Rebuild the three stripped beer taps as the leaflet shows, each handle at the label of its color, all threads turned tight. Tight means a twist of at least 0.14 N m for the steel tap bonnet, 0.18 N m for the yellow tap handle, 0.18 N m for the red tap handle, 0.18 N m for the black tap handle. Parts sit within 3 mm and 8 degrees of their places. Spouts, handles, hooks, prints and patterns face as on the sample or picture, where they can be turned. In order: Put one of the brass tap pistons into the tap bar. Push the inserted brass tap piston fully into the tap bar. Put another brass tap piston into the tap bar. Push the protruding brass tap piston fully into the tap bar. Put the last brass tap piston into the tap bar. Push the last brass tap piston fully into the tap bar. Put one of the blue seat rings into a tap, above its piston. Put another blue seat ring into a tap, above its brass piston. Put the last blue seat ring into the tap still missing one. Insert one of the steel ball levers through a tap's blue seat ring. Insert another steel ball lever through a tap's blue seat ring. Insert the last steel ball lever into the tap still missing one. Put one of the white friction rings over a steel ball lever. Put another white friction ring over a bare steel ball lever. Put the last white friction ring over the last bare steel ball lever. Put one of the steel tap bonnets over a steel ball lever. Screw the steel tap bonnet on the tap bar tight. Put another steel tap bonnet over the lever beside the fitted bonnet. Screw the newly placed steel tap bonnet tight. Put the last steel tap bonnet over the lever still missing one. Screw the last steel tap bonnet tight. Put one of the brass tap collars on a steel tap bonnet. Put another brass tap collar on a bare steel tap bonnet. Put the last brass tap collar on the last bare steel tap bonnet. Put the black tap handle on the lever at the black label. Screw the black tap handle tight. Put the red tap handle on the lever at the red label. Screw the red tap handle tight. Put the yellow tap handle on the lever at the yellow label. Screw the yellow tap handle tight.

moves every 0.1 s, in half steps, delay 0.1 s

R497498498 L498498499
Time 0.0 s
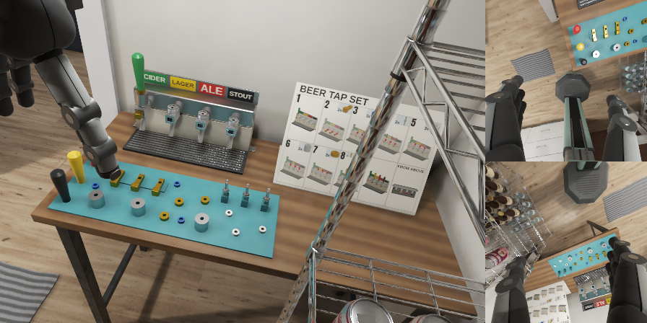C542 R460552312500600501413500550126t500425645i523574647m500574647r477574647e456485235 L387576394499600500586501449126t500576645i523426647m500426647r477426647e317494362

B503500504
B512499513
R499500502 L497500501 B523498526
B534498539
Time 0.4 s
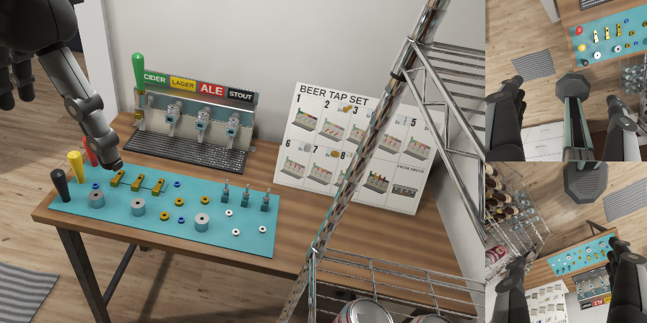C542 R460551316501600501412500548126t500425645i523574647m500574647r477574647e457485239 L385576396499600500588501452126t500576645i523426647m500426647r477426647e317494363

B542499548
B547499554
B550499557
B549498556
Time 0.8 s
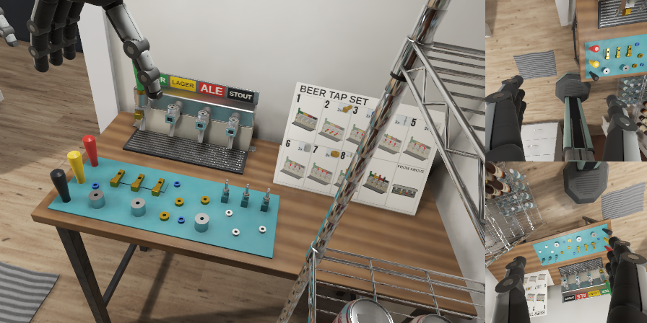C542 R461552350500600501406500534126t500425645i523574647m500574647r477574647e468485269 L375577418499600499594501465126t500576645i523426647m500426647r477426647e312495373

B545498552
B539499546
B531499537
B521499524
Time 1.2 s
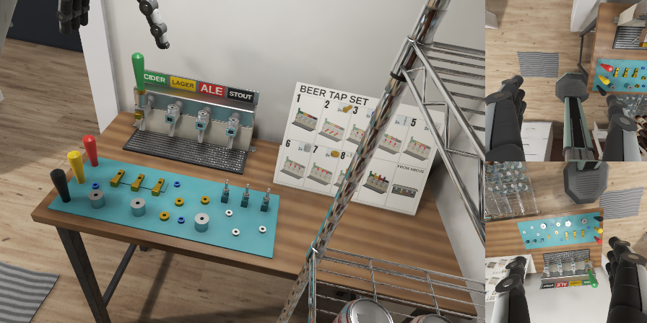C542 R455552384500600500402500518126t500425645i523574647m500574647r477574647e476485310 L359577437499600499598501481126t500576645i523426647m500426647r477426647e303494383

B510499511
hold
hold
hold
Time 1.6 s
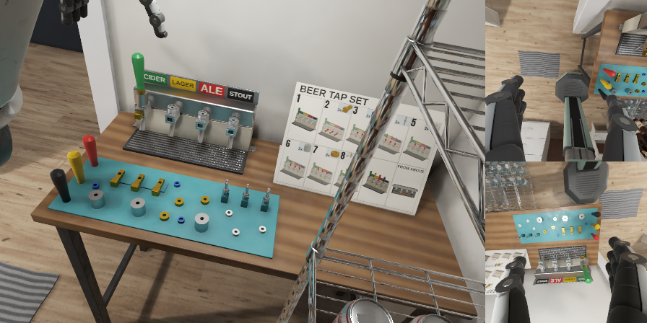C542 R454552388500600501401500516126t500425645i523574647m500574647r477574647e477485314 L356576439499600499599501483126t500576645i523426647m500426647r477426647e302494384

hold
hold
hold
hold
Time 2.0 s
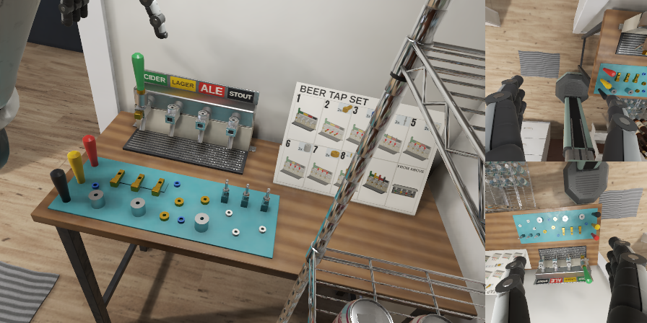C542 R454552388500600501401500516126t500425645i523574647m500574647r477574647e476485315 L356577439499600499599501483126t500576645i523426647m500426647r477426647e302495385

hold
hold
hold
R498494499 L498496499
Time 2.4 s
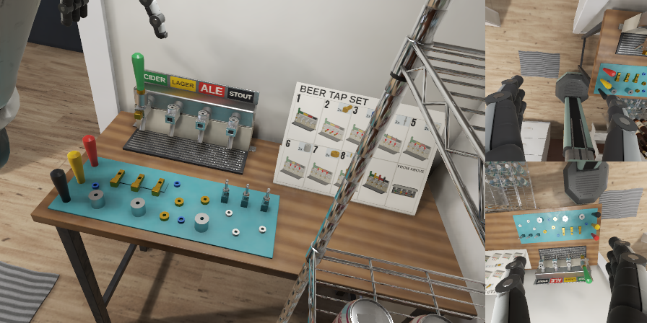C542 R454552387500600501401500516126t500425645i523574647m500574647r477574647e477485314 L356576439499600499599501483126t500576645i523426647m500426647r477426647e302494385

R499484502e498484506 L498486499e505486503
R498472499e501470506 L498470499e503472502
R498460496e499460504 L499458497e503462502
R499450494e493456503 L498452496e504458501
